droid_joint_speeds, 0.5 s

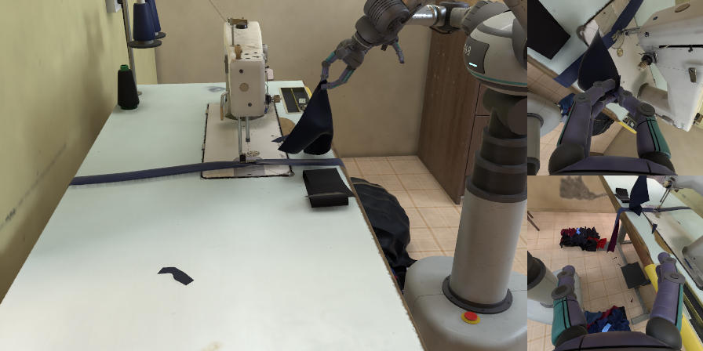R joints 123 101 59 130 -46 -48 18, 269 -194 896, 34 83 -44, 93 -24 26, 83, tips 0 -50 96, 8 49 97, -8 49 97. L joints 142 2 -10 79 42 -38 104, 487 191 938, 55 -27 -79, 58 -56 59, 0, tips 0 3 98, 8 -5 98, -8 -3 97. Torso joints 195. Camera 668 1215 1232, -5 -90 -43, -100 6 -1

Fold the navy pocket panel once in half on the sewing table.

[0.00, 0.00, 0.00, 0.00, 0.00, 0.00, 0.00, 0.00, 0.000, 0.000, 0.000, 0.000, 0.000, 0.000, 0.000, 0.000, 0.000, -0.01, 0.07, -0.10, -0.49, -0.33, -0.36, -0.34, 1.00, 0.000, 0.000, 0.000, 0.000, 0.000, 0.000, 0.000, 0.000, 0.000, 0.000]
